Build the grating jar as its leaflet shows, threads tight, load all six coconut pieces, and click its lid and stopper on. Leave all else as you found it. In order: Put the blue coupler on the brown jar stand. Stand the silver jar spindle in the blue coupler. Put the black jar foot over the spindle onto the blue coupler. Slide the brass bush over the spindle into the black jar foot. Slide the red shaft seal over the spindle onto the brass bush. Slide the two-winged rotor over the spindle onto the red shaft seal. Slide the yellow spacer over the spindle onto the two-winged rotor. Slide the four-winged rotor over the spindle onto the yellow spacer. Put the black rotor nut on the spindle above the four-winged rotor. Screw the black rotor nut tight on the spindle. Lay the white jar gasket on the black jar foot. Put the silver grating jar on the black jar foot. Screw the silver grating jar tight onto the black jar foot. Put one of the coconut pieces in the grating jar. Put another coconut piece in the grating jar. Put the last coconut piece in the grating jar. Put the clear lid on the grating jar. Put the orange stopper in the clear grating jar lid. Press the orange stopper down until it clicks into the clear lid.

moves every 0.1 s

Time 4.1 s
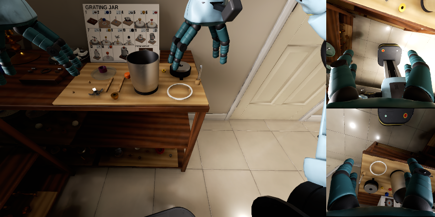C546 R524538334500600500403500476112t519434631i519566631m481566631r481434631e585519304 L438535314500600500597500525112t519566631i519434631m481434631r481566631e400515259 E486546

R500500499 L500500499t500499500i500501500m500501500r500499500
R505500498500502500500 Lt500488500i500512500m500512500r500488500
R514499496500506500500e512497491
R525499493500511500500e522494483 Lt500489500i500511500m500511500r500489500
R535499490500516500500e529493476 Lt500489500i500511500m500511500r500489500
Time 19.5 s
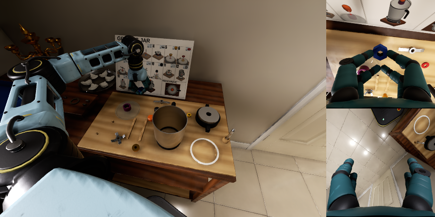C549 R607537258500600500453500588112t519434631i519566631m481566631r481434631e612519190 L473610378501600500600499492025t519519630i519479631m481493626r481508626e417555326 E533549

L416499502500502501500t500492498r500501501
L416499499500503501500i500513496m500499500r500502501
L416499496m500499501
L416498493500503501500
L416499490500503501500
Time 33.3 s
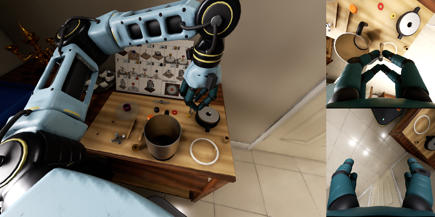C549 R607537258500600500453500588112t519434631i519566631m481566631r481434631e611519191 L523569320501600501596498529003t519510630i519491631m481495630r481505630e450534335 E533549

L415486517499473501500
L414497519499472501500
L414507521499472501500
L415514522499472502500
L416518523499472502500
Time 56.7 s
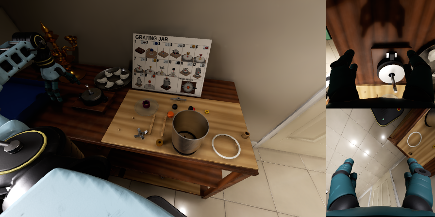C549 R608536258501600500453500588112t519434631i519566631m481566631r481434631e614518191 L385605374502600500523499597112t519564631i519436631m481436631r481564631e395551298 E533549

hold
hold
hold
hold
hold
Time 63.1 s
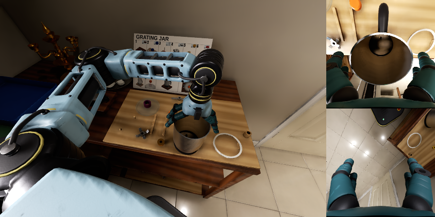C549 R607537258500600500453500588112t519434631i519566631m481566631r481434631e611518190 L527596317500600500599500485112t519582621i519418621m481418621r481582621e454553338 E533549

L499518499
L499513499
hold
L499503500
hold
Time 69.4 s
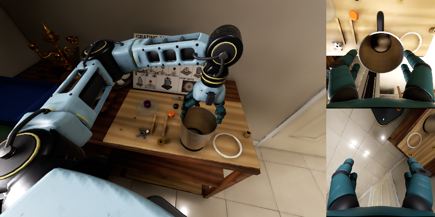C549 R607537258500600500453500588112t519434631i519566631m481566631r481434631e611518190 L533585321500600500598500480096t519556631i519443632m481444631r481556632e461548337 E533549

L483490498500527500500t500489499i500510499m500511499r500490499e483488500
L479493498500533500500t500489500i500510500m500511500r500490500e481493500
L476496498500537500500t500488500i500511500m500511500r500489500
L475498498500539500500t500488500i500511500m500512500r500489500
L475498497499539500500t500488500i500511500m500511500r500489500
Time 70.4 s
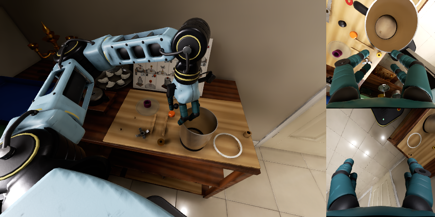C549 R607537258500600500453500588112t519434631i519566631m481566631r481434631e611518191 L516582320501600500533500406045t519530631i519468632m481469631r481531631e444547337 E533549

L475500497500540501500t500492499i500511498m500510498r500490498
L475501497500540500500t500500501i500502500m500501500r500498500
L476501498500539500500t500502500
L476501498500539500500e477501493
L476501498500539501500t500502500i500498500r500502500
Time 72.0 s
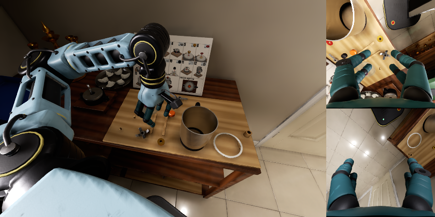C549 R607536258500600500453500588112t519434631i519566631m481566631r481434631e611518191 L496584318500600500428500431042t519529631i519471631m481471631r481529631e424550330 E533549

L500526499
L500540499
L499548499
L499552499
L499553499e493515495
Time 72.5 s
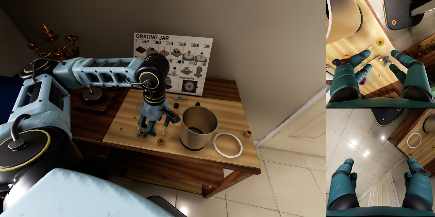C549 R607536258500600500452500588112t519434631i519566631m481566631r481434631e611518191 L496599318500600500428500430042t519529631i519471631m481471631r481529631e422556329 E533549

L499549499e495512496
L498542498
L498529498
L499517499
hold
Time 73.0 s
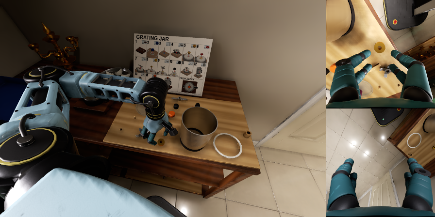C549 R607537258500600500453500588112t519434631i519566631m481566631r481434631e612518191 L496616318500600500428500430042t519529631i519471631m481471631r481529631e420561328 E533549

hold
hold
hold
L500504500500497500500
L500508500500495500500
L500512500500493500500
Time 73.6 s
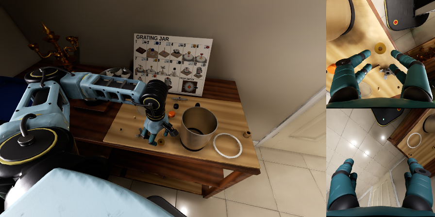C549 R607537258500600500453500588112t519434631i519566631m481566631r481434631e612518191 L496618318500600500430500428042t519529631i519471631m481471631r481529631e420561328 E533549

L500515500500493500500
L500516500
L500515499
L500510499
L499505499
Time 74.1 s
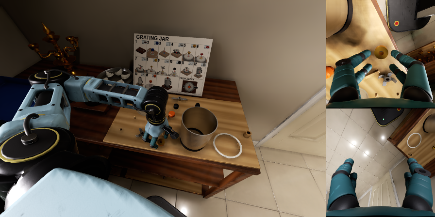C549 R607537258500600500453500588112t519434631i519566631m481566631r481434631e612518191 L497623318500600500434500425042t519529631i519471631m481471631r481529631e421563328 E533549

hold
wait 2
Lt500489500i500510500m500505500r500489500
hold
Lt500494500i500505500m500505500r500495500
Li500501500m500505500r500496500
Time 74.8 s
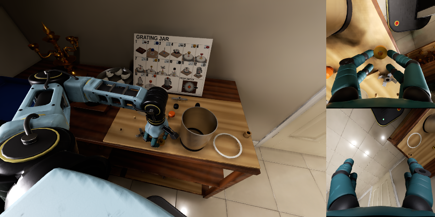C549 R607537258500600500453500588112t519434631i519566631m481566631r481434631e612518191 L496623318500600500434500425027t519521632i519478631m481475631r481520631e421563328 E533549

Lm500505500
Lt500498499i500502499m500501499r500499499
Lt500491498i500512497m500510497r500490497
Lt500485495i500521493m500518493r500482493
Lt500484494i500524490m500521492r500479491
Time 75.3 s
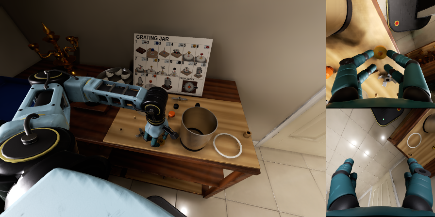C549 R607537258500600500453500588112t519434631i519566631m481566631r481434631e612518191 L496623318500600500434500425025t519520631i519478631m481482630r481516630e421563328 E533549

Lt500487495i500521492m500512495r500488495
Lt500489497i500518494m500502500r500498500
Lt500491497i500515495m500498501r500502501
Lt500493498i500512497m500496502r500504502
Lt500494498i500509497m500494502r500505502
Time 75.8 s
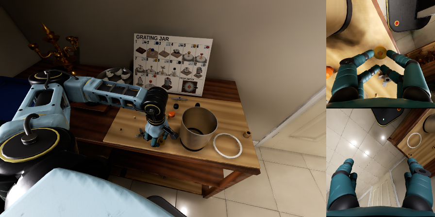C549 R607537258500600500453500588112t519434631i519566631m481566631r481434631e612518191 L496623318500600500434500425024t519519631i519479631m481492627r481506627e421563328 E533549

L499498500t500496499i500507498m500493502r500507502
L495488502500499500500i500507498m500493502r500506502
L488477507500497500500
L471470517500492500500t500495498i500510497m500500501r500500501
L454469527500487500500t500493498i500512497m500504499r500497499
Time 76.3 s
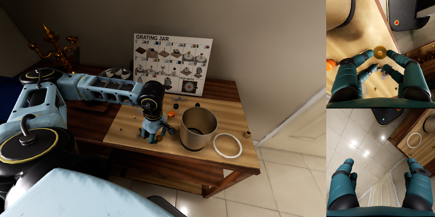C549 R607538258500600500453500588112t519434631i519566631m481566631r481434631e611518190 L493618321500600500437500423025t519519631i519478631m481484630r481514629e416560325 E533549

L441472535500484500500i500513496r500495498
L434474539500482500500
L431476541500482501500i500511497r500499500
L431477541500481501500i500510497m500499500
L430478541501481501500t500494499r500502501e473490457
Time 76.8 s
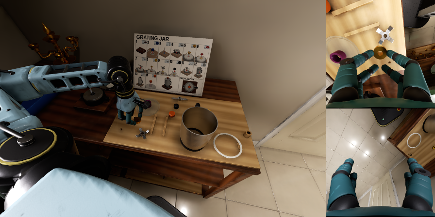C549 R607537258500600500453500588112t519434631i519566631m481566631r481434631e612518191 L468608336500600499457500410025t519519631i519478631m481487629r481510628e398551307 E533549

L430479541501481501500i500509498m500498501r500502501e480494463
L430479542501481501500t500495499m500498501r500502501
L430480541500481501500i500508498m500497501r500503501
L430479542500481501500t500496499i500507498m500497501r500503501
L429479541500481501500t500497499i500506499m500496501r500504501
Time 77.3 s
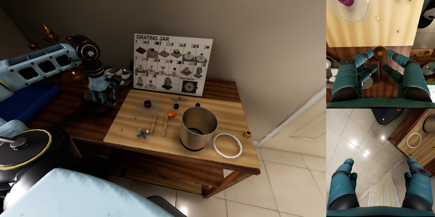C549 R607537258500600500453500588112t519434631i519566631m481566631r481434631e612518191 L440599354501600499482500402025t519520631i519478631m481484630r481513629e392549295 E533549

L430479541501481501500i500505499
L430480541501481501500r500503501
L430482541501481501500i500506498r500501500
L432486540501482501500t500496499i500508498m500502500r500498500
L443495533501485501500t500495499i500509497m500503499r500497499
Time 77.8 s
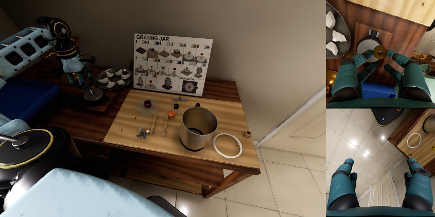C549 R607537258500600500453500588112t519434631i519566631m481566631r481434631e612518191 L412592371501600499508499400026t519520631i519478632m481482630r481516630e393548298 E533549

L458503524500489502500i500510497r500497499
L475507514501493502500i500509497
L488506506i500507498m500499500r500500499
Lr500501500
Lt500496499i500506499r500502501
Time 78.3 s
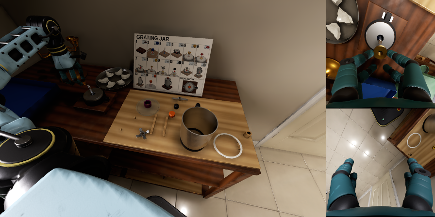C549 R607537258500600500452500588112t519434631i519566631m481566631r481434631e612518190 L401593377500600500518500402025t519520632i519478631m481484630r481513629e395549301 E533549

hold
Li500507498r500501500
hold
L500499499i500507498
L504499500
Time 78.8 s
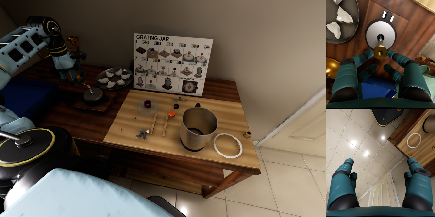C549 R607537258500600500453500588112t519434631i519566631m481566631r481434631e612518191 L401593377500600500518500402026t519520632i519478631m481483630r481515629e395549301 E533549

L511499501
L514500502t500495498i500507498r500499500
L512502501i500508498m500501500
L507504500
L503506499t500494498i500510497m500502499r500498499
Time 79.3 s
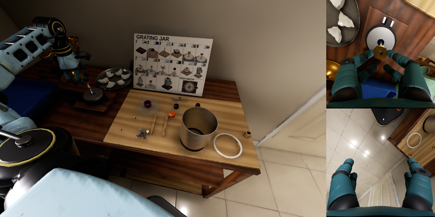C549 R607537258500600500453500588112t519434631i519566631m481566631r481434631e612518190 L405594378500600500518500402025t519520631i519478631m481484630r481514629e395549303 E533549

L501511499t500493498i500511497m500503499r500497499
L500519499m500503499r500497499
L500527499i500512496m500503499r500497499e499504500
L500533498i500511497
L501533498m500501500r500499500
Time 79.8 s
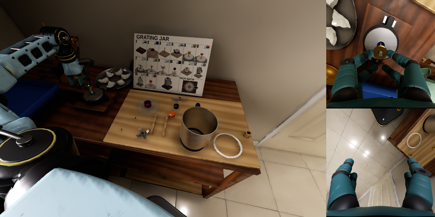C549 R607537258500600500453500588112t519434631i519566631m481566631r481434631e612518191 L405603378500600500518500402025t519519631i519478631m481487628r481511628e395550302 E533549

L500529498t500494499i500510497m500499501r500501501
L500522498i500509497m500498501
Lt500495499r500502501
Lt500496499i500507498m500497501r500503501
Li500506499m500496501r500504501
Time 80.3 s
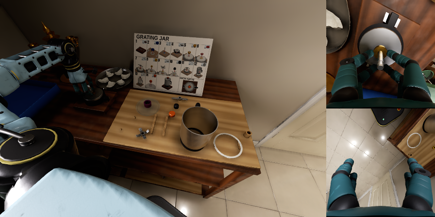C549 R607537258500600500453500588112t519434631i519566631m481566631r481434631e612518191 L405611378500600500518500402025t519520632i519478631m481486629r481512629e395550302 E533549

Lt500497499i500505499m500496501r500504501
Li500505499
hold
Lt500496499i500507498m500501500r500499500
L501499499t500495498i500509497m500503499r500497499
Li500510497
Lt500495499i500508498
L501498498t500494499i500510498
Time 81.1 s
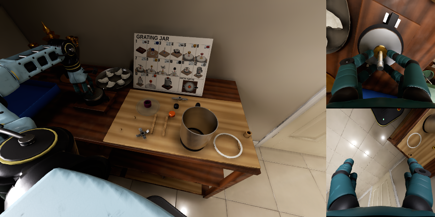C549 R607537258500600500453500588112t519434631i519566631m481566631r481434631e612518191 L406611378500600500518500402025t519520631i519478631m481485629r481513629e395550302 E533549

Lt500493498i500511497m500503499r500497499
Lm500502499r500498499
Lt500494498i500509497m500501500r500499500
L500499499t500496499i500506498m500499500r500501500
Lt500499500i500502500
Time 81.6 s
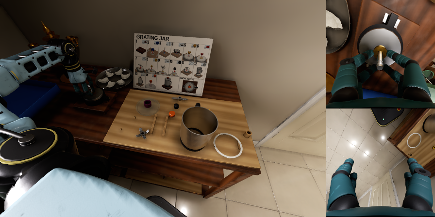C549 R607537258500600500453500588112t519434631i519566631m481566631r481434631e612518191 L406611378500600500518500402026t519519631i519478631m481486629r481512629e395550302 E533549

Lt500501500i500499500
Lt500503500i500497500m500497500r500503500
Lt500505500i500495500m500495501r500505501
Lt500506499i500495499m500492501r500510501
Lt500503500i500499500m500492502r500510502
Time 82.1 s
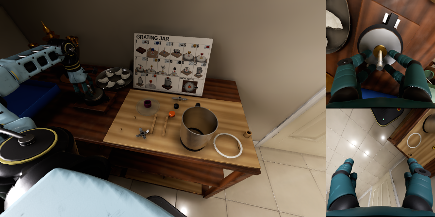C549 R607537258500600500453500588112t519434631i519566631m481566631r481434631e612518191 L406611378500600500518500402036t519525631i519473631m481480630r481518630e395550302 E533549

hold
Li500502500m500496501r500505501
hold
hold
L500489499
L500479499r500501500
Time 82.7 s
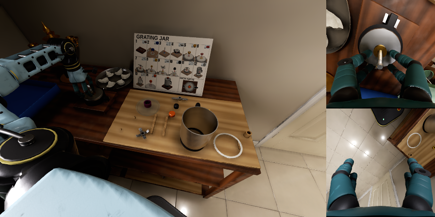C549 R607537258500600500453500588112t519434631i519566631m481566631r481434631e612518191 L406610378500600500518500402035t519525631i519474631m481475631r481525631e395550302 E533549

L500471499
L500471498
L500479498
L500488499
hold
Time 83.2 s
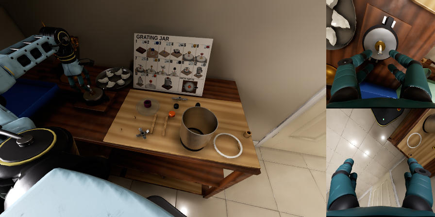C549 R607537258500600500453500588112t519434631i519566631m481566631r481434631e612518191 L406601378500600500518500402035t519525631i519474631m481475631r481525631e395549302 E533549

hold
hold
hold
Lt500506501i500494501m500493502r500506502
Lt500519503i500481503m500480504r500519504
Lt500531502i500468502m500468502r500531502
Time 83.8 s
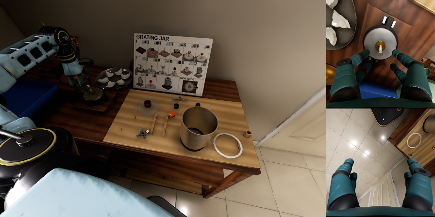C549 R607537258500600500453500588112t519434631i519566631m481566631r481434631e612518191 L406601378500600500518500402056t519537634i519465634m481464634r481535634e395549302 E533549

Lt500531499i500467499m500467499r500533499
Lt500523497i500475497m500475497r500526497
Lt500512497m500486497r500515497
hold
hold
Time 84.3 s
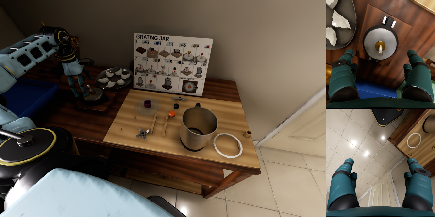C549 R607537258500600500453500588112t519434631i519566631m481566631r481434631e612518191 L406601378500600500518500402112t519566631i519435632m481435632r481565632e395549302 E533549

L512492498500502500500t500495499i500505499m500505499r500495499
L526485497500504500500t500488500i500511500m500511500r500489500
L547485495500508500500t500488500i500511500m500511500r500489500
L565490493500511500500t500488500i500511500m500511500r500489500
L577499492499514500500t500488499i500510499m500510499r500489499
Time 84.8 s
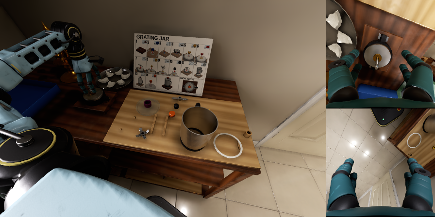C549 R607537258500600500453500588112t519434631i519566631m481566631r481434631e612518191 L421597377500600500509500400087t519551631i519448632m481448632r481553632e396550304 E533549

L583506492499515500500t500488494i500510499m500510499r500489499
L585510492499515499500t500487488i500511493m500511493r500489493
L586512492500515499500t500484483i500513487m500513487r500487486
L586512491500515499500t500487486i500516483m500516483r500484483
L586513491500515499500t500491490i500513485m500513485r500487485e534511536
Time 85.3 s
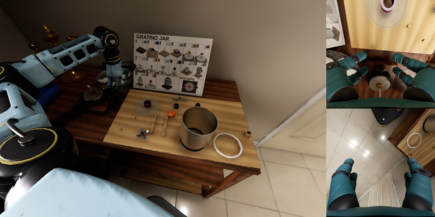C549 R607537258500600500453500588112t519434631i519566631m481566631r481434631e612518191 L455601374499600500488499401045t519528613i519467618m481467618r481533618e404554315 E533549

L586513491500515499500t500497496i500509489m500509489r500491490
L585512492500515499500t500498498i500504496m500504496r500497496
L585512492500515499500i500502497m500502497r500498497
L585512492501515499500t500497498i500503499m500503499r500497499
L586512491501516499500t500500499i500500499m500500499r500499500
